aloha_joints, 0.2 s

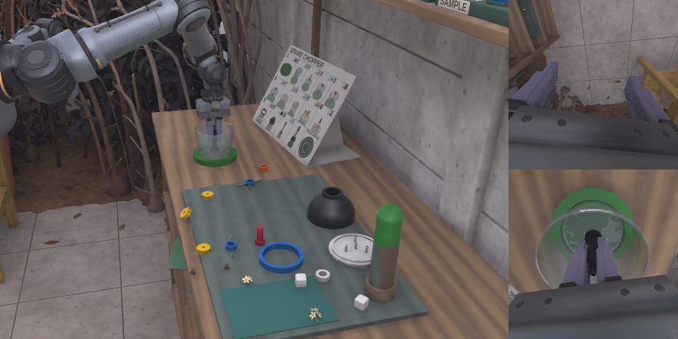R joints -50 124 15 86 -51 24 94, 466 -550 68, 0 0 -100, -36 93 0, 15. L joints 63 -20 -10 41 -1 -106 23, 666 -11 140, 0 0 -100, 0 100 0, 94. Torso joints 732. Base. Camera -1049 -714 716, 89 2 -45, 3 -100 0
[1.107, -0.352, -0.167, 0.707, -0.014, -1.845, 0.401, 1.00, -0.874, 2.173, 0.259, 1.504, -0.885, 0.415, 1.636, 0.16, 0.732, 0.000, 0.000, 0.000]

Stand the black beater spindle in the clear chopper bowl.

[1.107, -0.352, -0.167, 0.707, -0.014, -1.845, 0.401, 1.00, -0.888, 2.172, 0.263, 1.500, -0.875, 0.410, 1.638, 0.10, 0.732, 0.000, 0.000, 0.000]
